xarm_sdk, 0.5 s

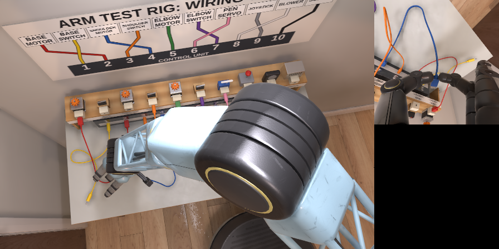R 584 481 159, 15 14 -98, -51 86 4, 9, tips 0 -19 158, 30 103 173, 0 14 161, -30 95 176. Base. Camera 362 338 1157, 28 -8 -96, -27 -96 0
arm.set_servo_cartesian([584.1, 481.1, 158.6, 177.4, 11.8, -149.5])
arm.set_gripper_position(53)
arm.move_thumb(0.0, -18.6, 158.3)
arm.move_index(30.3, 103.1, 173.4)
arm.move_middle(0.0, 14.1, 160.6)
arm.move_ring(-30.3, 95.1, 175.9)
base.move(0.0, 0.0, 0.0)

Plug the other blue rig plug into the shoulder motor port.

arm.set_servo_cartesian([677.9, 435.5, 158.1, 178.1, 12.0, -173.9])
arm.set_gripper_position(0)
arm.move_thumb(0.0, -4.6, 150.2)
arm.move_index(30.3, 107.8, 170.2)
arm.move_middle(0.0, -8.8, 145.7)
arm.move_ring(-30.3, 95.5, 175.6)
